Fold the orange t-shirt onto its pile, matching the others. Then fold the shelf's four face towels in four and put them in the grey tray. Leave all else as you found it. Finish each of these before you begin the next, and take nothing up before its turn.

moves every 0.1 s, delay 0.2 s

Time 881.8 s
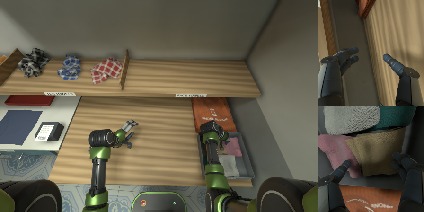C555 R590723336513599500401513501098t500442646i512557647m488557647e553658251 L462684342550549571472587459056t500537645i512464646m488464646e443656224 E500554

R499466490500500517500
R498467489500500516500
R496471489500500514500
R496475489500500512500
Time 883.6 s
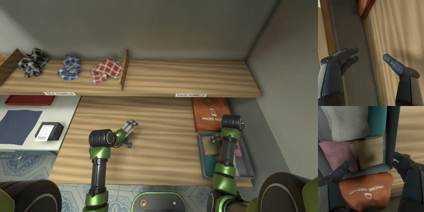C555 R590707332486599500401486501098t500442646i512557647m488557647e554658250 L462684342550549571472587459056t500537645i512464646m488464646e443656225 E500554

R508520510501500487500
R506521510501500488500
R503523509500500489500
R501524508500500490500
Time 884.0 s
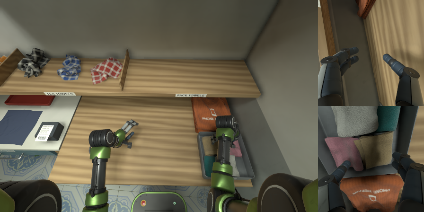C555 R594713335500600500400500501097t500442646i512557647m488557647e554657252 L462684342550549571472587459056t500537645i512464646m488464646e443656225 E500554

R500525507500500491500
R500525505500500492500
R500525504501500493500
R500523502501500495500
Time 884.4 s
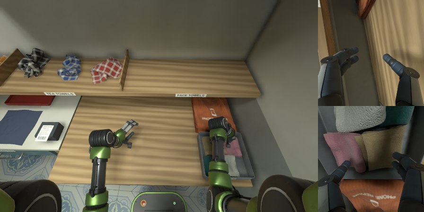C555 R595721338511599500401511502097t500442646i512557647m488557647e554657254 L462684342550549571472587459056t500537645i512464646m488464646e443656225 E500554

R500520500500500496500
R499516499
R499512499
R498507499
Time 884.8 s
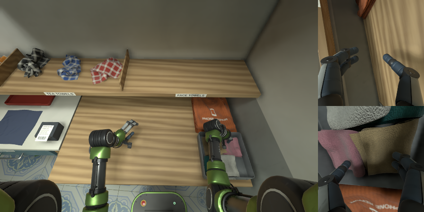C555 R595728339517599500401517502097t500442646i512557647m488557647e554657256 L462684342550549571472587459056t500537645i512464646m488464646e443656224 E500554

R497504499501500501500
R496502499501500502500
R495502499500500503500
R494502499500500504500
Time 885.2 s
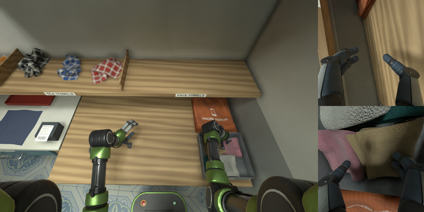C555 R594731339517599500401517502097t500442646i512556647m488557647e554657256 L462684342550549571472587459056t500537645i512464646m488464646e443656224 E500554

R494501500500500504500i500501499
R494501500500500504500
R494501499500500503500
R495501499500500502500
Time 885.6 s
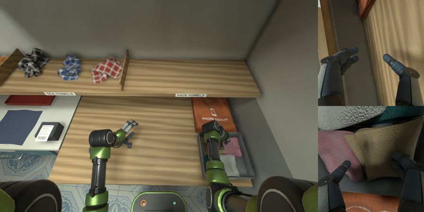C555 R593732339513599500401513502097t500442646i512556647m488557647e554657257 L462684342550549571472587459056t500537645i512464646m488464646e443656225 E500554

R495501499500500502500
Ri500502500
hold
hold
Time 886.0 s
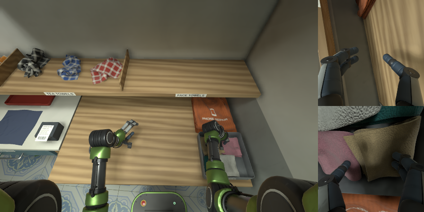C555 R591732339510600500400510502097t500442646i512556646m488557647e554657256 L462684342550549571472587459056t500537645i512464646m488464646e443656225 E500554

Rm500501499
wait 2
R500496499m500501500
R500492499
R501485499
R501480498500500501500i500500501
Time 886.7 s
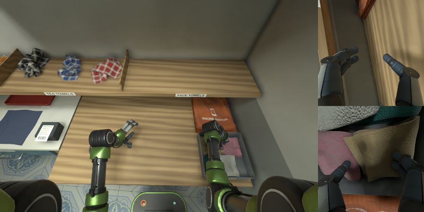C555 R591732339509600500400509502098t500442646i512557646m488557646e554657256 L462684342550549571472587459056t500537645i512464646m488464646e443656225 E500554

R502474496500499504500i500499501m500499501
R502470491500499508500i500499500
R503467487500500510500
R504466484501500511500
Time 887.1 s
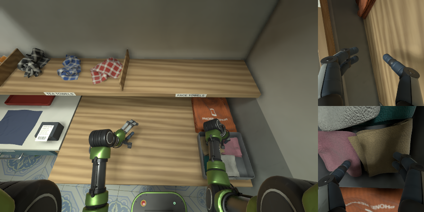C555 R591725338507600500400507501098t500442646i512558647m488558647e554657254 L462684342550549571472587459056t500537645i512464646m488464646e443656224 E500554

R504467482500500510500
R503467481500500509500
R503467481500500507500
R503469481500500506500
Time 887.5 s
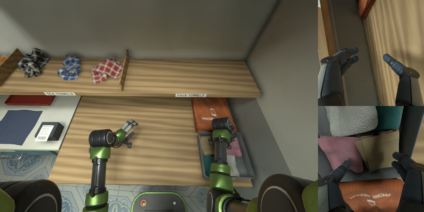C555 R592715333496600500400496501098t500442646i512557647m488557647e554658250 L462684342550549571472587459056t500537645i512464646m488464646e443656224 E500554

R503472482500500506500
R503476484500500505500
R502481486500500504500
R502486489500500503500
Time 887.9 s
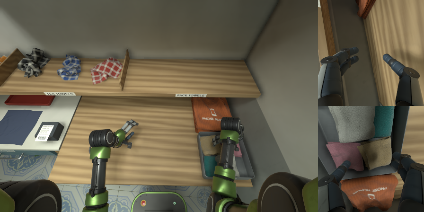C555 R593705328489599501401489501098t500442646i512557647m488557647e553658246 L462684342550549571472587459056t500537645i512464646m488464646e443656225 E500554

R501491493
hold
hold
hold
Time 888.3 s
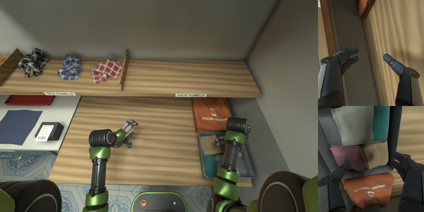C555 R593701325485599501401485501098t500442646i512557647m488557647e553658245 L462684342550549571472587459056t500537645i512464646m488464646e443656225 E500554

hold
R500498495
R499497491
R499496485
R499495480
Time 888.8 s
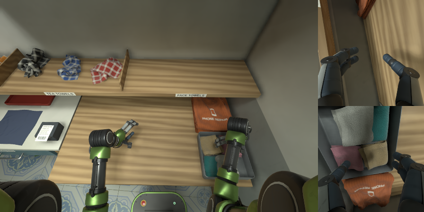C555 R593701324485599501401485501098t500442646i512557647m488557647e553658245 L462684342550549571472587459056t500537645i512464646m488464646e443656225 E500554

R499494474
R500492469
R500492466499500500500
R500491465
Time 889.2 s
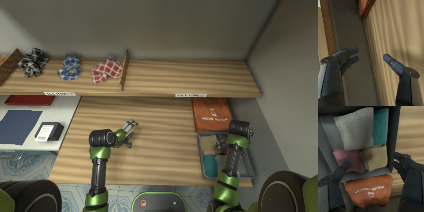C555 R593699318485599501401485501098t500442646i512557647m488557647e550658239 L462684342550549571472587459056t500537645i512464646m488464646e443656225 E500554

R499492468
R499493472
R499495478
R500496483
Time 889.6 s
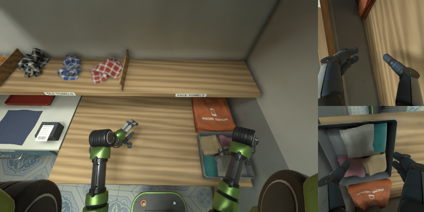C555 R593697308485599500401485501098t500442646i512557647m488557647e546657231 L462684342550549571472587459056t500537645i512464646m488464646e443656225 E500554

R500497489
R500498494
hold
hold
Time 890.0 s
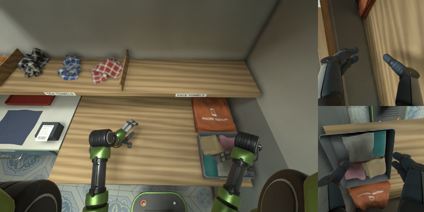C555 R593695303485599500401485501098t500442646i512557647m488557647e544656229 L462684342550549571472587459056t500537645i512464646m488464646e443656225 E500554

hold
R497499499500500502500t500495500i500505500m500505500 L499499498t500505500i500496500m500496500
R493497499500501503500t500487500i500513500m500513500 L498499497t500513500i500487500m500488500
R489495500500501504500t500486500i500516500m500516499 L497498494t500521500i500479500m500480500
R485493500500502505500t500488500 L496498492500500501500t500525500i500474500m500475500
